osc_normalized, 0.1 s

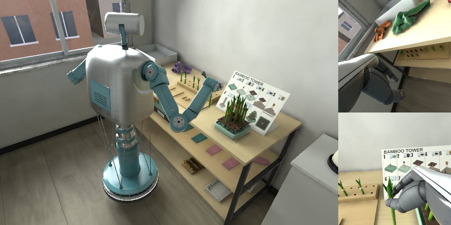R 390 -439 233, 40 58 -71, 83 -55 1, 0, tips 15 37 124, 16 58 125, 7 45 63. L 325 500 58, 0 0 -100, -82 -57 0, 12, tips 15 -27 124, 15 -67 125, 6 -43 74. Base. Camera -726 -954 879, 65 50 -57, 62 -78 2

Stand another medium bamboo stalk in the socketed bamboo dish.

[-0.090, -0.123, 0.004, 0.001, -0.005, -0.017, 1.00, 0.000, 0.000, 0.000, 0.000, 0.000, 0.000, 0.000, 0.000, 0.000, 0.000, 0.000, 0.000, 0.000, 0.000, 0.000, 0.74, 0.000, 0.000, 0.000, 0.000, 0.000, 0.000, 0.000, 0.000, 0.000, 0.000, 0.000, 0.000]
